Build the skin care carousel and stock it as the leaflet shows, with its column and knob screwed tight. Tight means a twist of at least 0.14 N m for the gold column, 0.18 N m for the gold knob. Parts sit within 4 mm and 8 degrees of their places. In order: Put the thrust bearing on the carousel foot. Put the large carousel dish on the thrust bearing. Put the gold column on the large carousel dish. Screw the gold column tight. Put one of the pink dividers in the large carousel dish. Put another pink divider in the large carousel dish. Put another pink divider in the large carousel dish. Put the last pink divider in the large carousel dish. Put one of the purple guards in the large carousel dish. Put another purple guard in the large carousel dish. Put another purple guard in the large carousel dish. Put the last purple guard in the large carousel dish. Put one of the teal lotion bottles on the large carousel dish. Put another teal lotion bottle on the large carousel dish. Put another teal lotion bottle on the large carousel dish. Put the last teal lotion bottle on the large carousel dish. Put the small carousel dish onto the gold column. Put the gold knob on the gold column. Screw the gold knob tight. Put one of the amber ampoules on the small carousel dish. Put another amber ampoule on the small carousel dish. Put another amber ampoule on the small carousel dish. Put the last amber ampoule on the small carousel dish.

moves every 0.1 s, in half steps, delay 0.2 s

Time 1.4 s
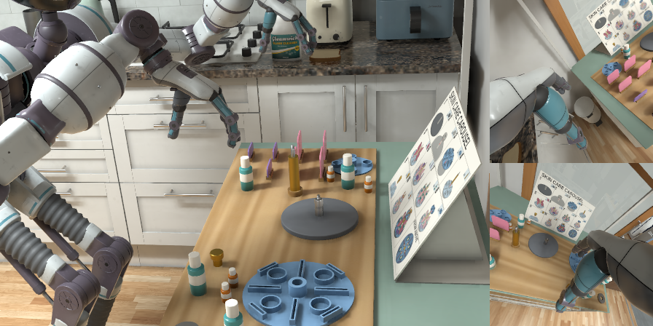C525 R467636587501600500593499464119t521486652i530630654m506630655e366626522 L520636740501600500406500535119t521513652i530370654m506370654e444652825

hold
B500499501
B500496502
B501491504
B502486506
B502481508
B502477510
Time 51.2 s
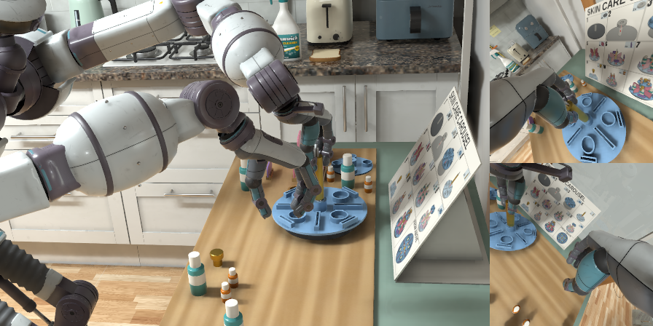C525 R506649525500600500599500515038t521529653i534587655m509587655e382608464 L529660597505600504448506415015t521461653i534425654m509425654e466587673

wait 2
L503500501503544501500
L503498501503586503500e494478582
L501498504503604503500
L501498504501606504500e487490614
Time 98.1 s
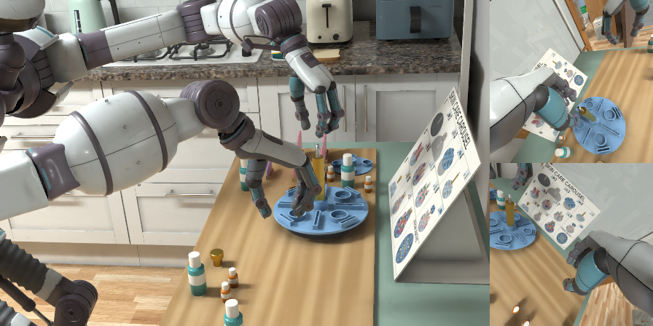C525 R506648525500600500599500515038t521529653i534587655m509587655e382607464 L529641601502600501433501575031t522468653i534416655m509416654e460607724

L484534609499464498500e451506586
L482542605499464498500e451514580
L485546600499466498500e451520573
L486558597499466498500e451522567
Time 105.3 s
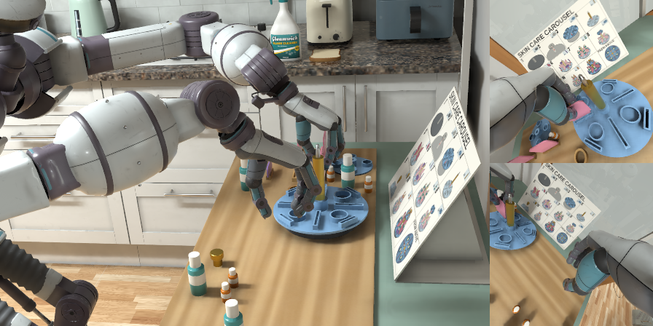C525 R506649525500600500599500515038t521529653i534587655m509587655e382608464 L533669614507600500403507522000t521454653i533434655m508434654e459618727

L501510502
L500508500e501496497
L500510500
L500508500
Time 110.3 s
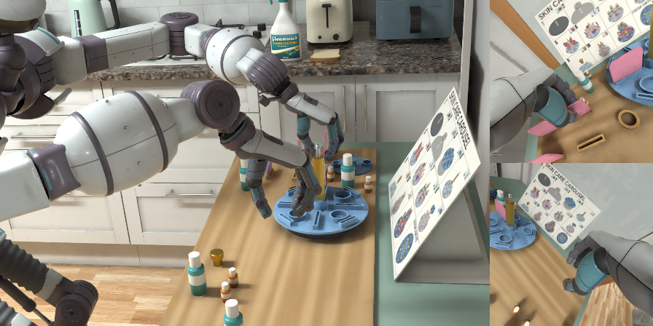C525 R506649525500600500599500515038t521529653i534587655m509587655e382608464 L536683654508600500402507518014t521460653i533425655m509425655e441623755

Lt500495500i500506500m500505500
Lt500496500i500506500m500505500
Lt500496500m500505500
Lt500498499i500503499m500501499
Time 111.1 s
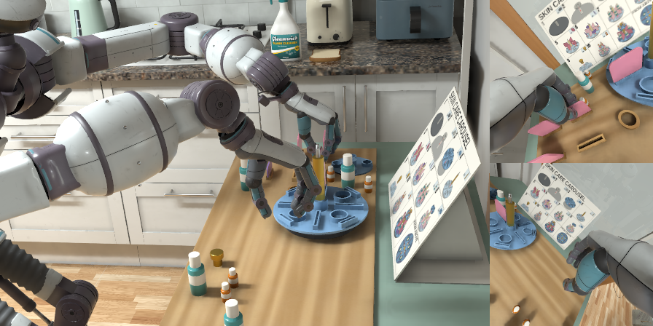C525 R506649525500600500599500515038t521529653i534587655m509587655e382608464 L536683654508600500402507518001t522454653i534433655m509432654e441623755

L500474500t501489497
L500464500
L499466498
L499478498
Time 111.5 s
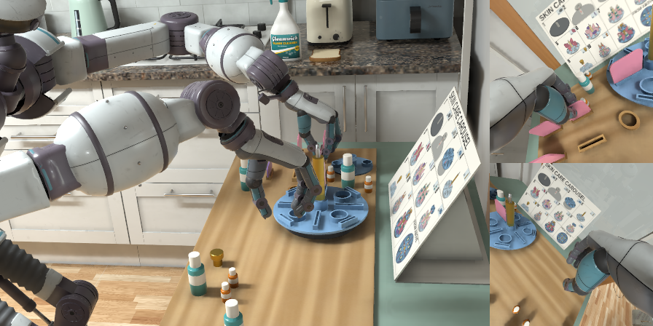C525 R506649525500600500599500515038t521529653i534587655m509587655e382608464 L536681654508600500402507518000t522452653i534433655m509432654e441623755

hold
hold
hold
L499474498e500484500
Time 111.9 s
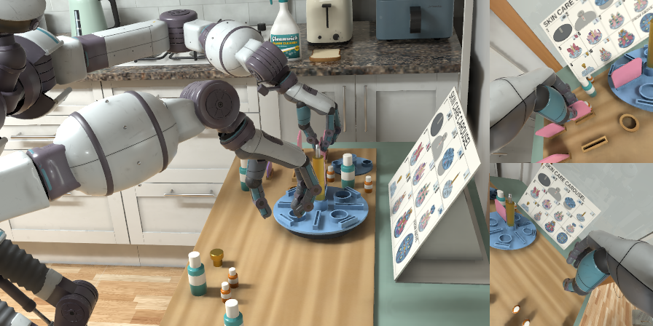C525 R506649525500600500599500515038t521529653i534587655m509587655e382608464 L536676654508600500402507518000t521452653i534433655m509432654e441621755

L500444494e503472497
L498416482e509464489
L494408470e513464483
L494400456e521456470
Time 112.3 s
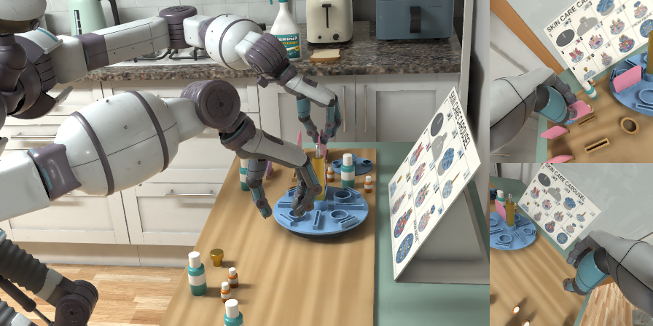C525 R506649525500600500599500515038t521529653i534587655m509587655e382608464 L536668653508600500402508518000t521452653i534433655m509432654e442618755

L490406446501500502500e528460459
L490408434e530454452
L489418428
L490420419
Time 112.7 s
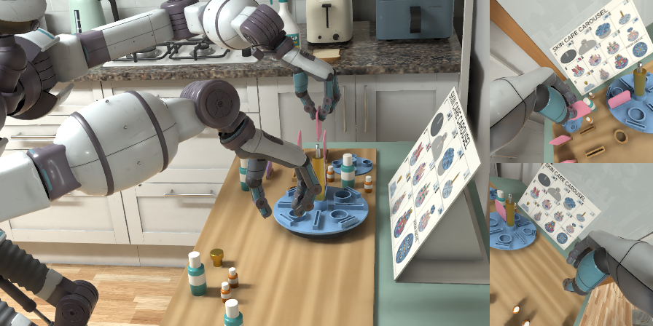C525 R506649525500600500599500515038t521529653i534587655m509587655e382608464 L535650645508600500402508518000t521452653i534433655m509432654e446610750

L486434414
L488440407e535458423
L486446401e533456417
L483456398502500499500e532464413
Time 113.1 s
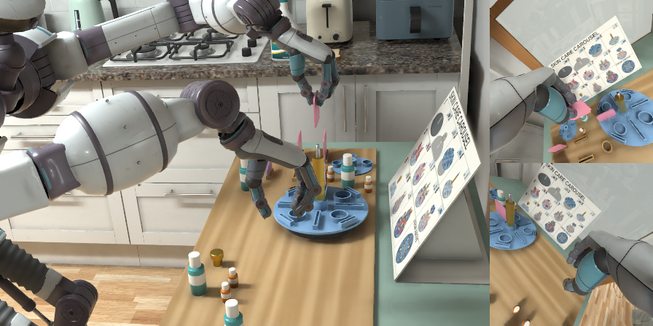C525 R506649525500600500599500515038t521529653i534587655m509587655e382608464 L532633626507600500402507518000t521452653i534433655m509432654e453602737

L482464394e531472410
L483480394e528478408
L484500396500500500500e525488411
L485522406e523498416
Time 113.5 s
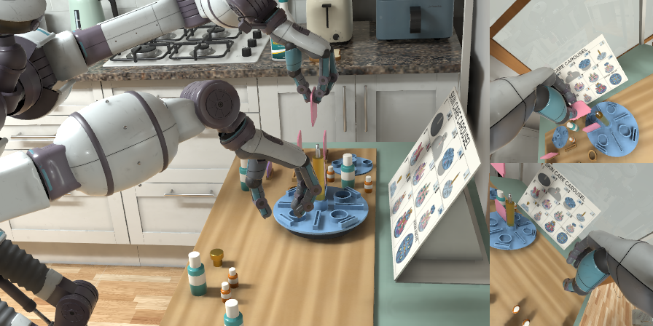C525 R506649525500600500599500515038t521529653i534587655m509587655e382608464 L529624605507600501402507518000t521452653i534433655m509432654e460595719

L490538421500500500500t502489496i499506498e518506433
L493556441500500500500
L495574460
L496590476
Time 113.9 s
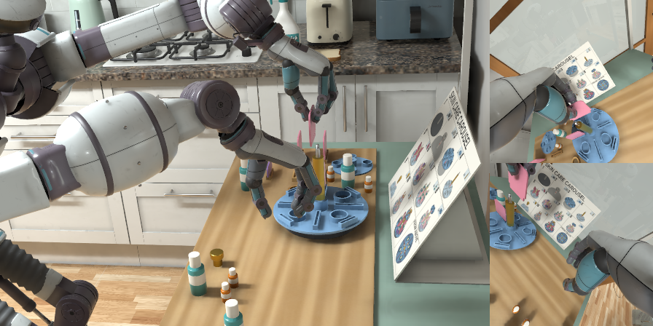C525 R506649525500600500599500515038t521529653i534587655m509587655e382608464 L526629586507600502402506517000t522452653i534433655m509432654e465593702

L498600488e509546495
L499602498e506544504
L501596502e504544507
L498582501e504542501
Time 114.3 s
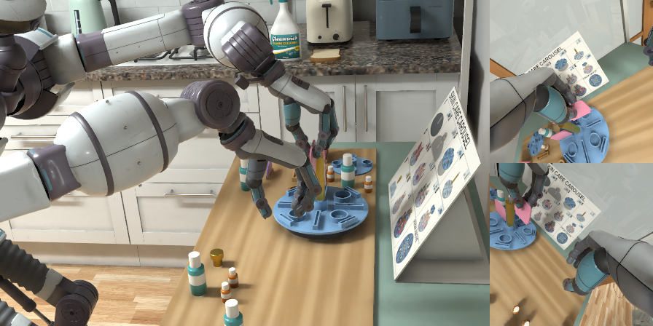C525 R506649525500600500599500515038t521529653i534587655m509587655e382608464 L526648581507600502402506518000t522452653i534433655m509432654e467602698

L498572501e504538499
L500554500e501528504
L501542502
L500522500
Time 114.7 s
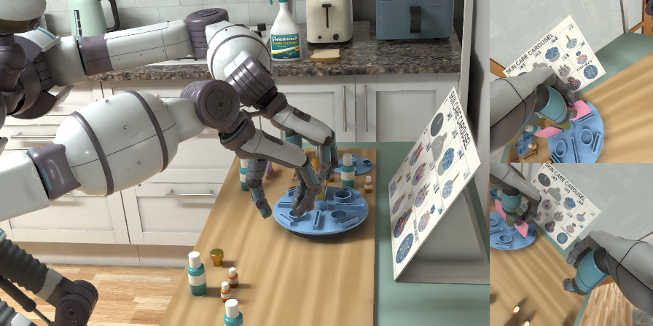C525 R506649525500600500599500515038t521529653i534587655m509587655e382608464 L526665581507600502402506518000t522452653i534433655m509432654e468610699

hold
hold
hold
hold
hold
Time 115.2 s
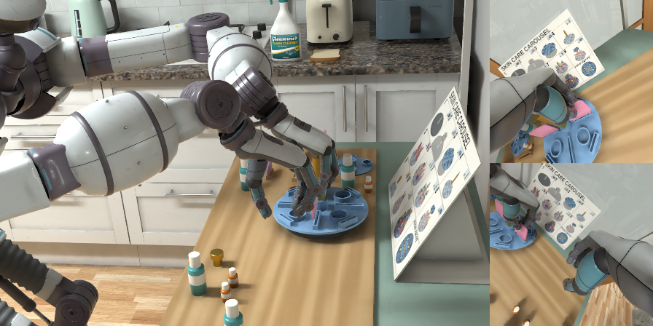C525 R506649525500600500599500515038t521529653i534587655m509587655e382608464 L526669581507600501402507518000t522452653i534433655m509432654e468614699

L503504501500498500500
L505506503499498498500
L503508501
L503508501499500498500
L500510500
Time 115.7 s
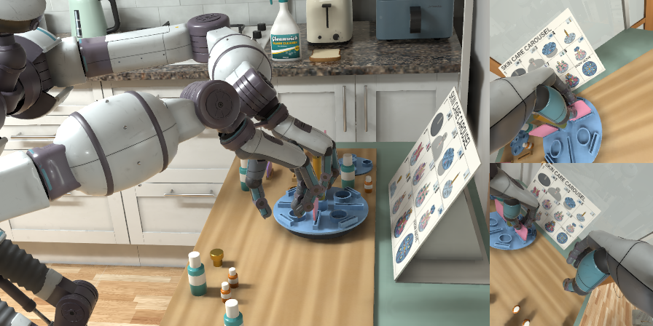C525 R506649525500600500599500515038t521529653i534587655m509587655e382608464 L527670582508600501402507517000t522452653i534433655m509432654e468614699

L500510500
L500510500
L500510500
L500510500
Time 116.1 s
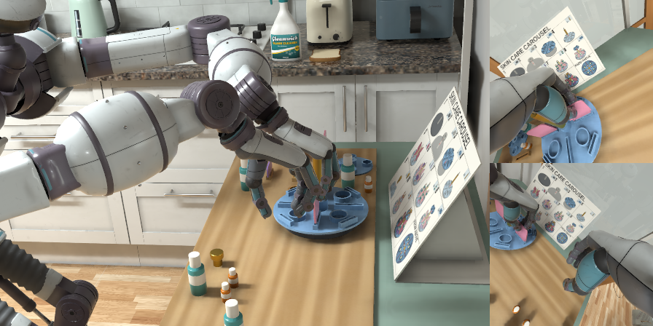C525 R506649525500600500599500515038t521529653i534587655m509587655e382608464 L527672582508600501402508517000t522452653i534433655m509432654e468615699

L500508500
L500508500
L500508500
L500506500
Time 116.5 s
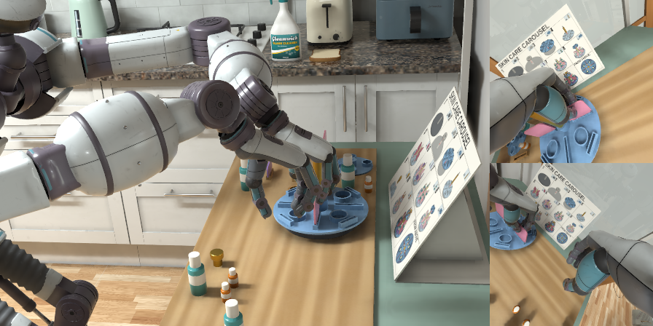C525 R506649525500600500599500515038t521529653i534587655m509587655e382608464 L527674582508600501402508517000t522452653i534433655m509432654e468616699

hold
hold
Lt502491497i499504498m499504498
Lt501497499i500502499m500501499
Lt500501500i500499500m500499500
